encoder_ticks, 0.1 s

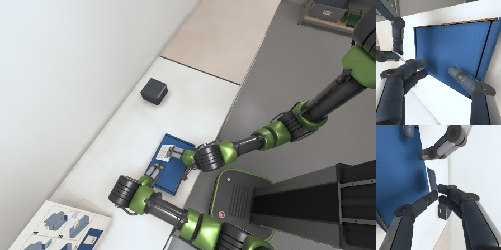R joints -38 -6 108 -14 -87 45, 508 -29 180, 86 -11 -50, 49 -6 87, 0, tips 0 -7 144, 12 5 146, -12 6 146. L joints -7 17 79 4 -98 -94, 542 58 140, -16 -67 -72, 13 71 -69, 37, tips 0 27 145, 12 -27 147, -12 -27 146. Torso joints 805. Base. Camera 355 138 903, 16 -39 -91, -96 -29 -4
1613,1981,3272,1885,1054,2555,0,0,-7,144,12,5,146,-12,6,146,1964,2242,2952,2089,931,981,37,0,27,145,12,-27,147,-12,-27,146,805,0,0,2048

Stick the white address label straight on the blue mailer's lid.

1611,1981,3273,1887,1054,2555,0,0,-1,142,12,-3,143,-12,0,143,1964,2242,2951,2089,931,981,37,0,27,145,12,-27,147,-12,-27,146,805,0,0,2048
